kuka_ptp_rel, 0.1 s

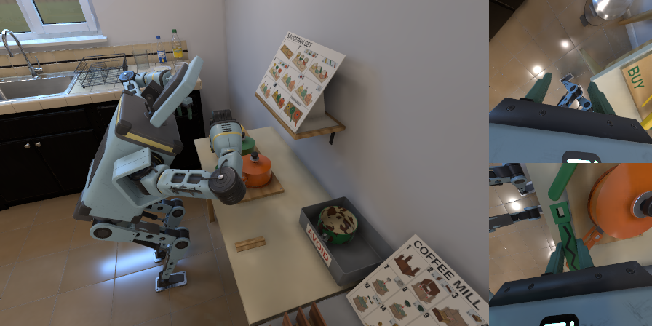R joints 141 44 -78 124 -68 102 -6, 400 -170 935, 0 0 -100, 100 -1 0, 24. L joints 84 110 -35 137 111 -91 -105, 299 424 885, -1 0 -100, 66 -75 -1, 70. Torso joints 260. Base. Camera 212 -1022 1602, 24 75 -62, 95 -32 -1

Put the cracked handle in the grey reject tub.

R: PTP_REL {A1 -0.14, A2 2.97, A3 -0.26, A4 -2.31, A5 -1.13, A6 1.16, A7 -5.31}
R: GRIP(0.3)
L: PTP_REL {A1 0.14, A2 0.07, A3 0.28, A4 -0.04, A5 0.27, A6 -0.21, A7 -0.03}
SET_torso({t1 -1.7})
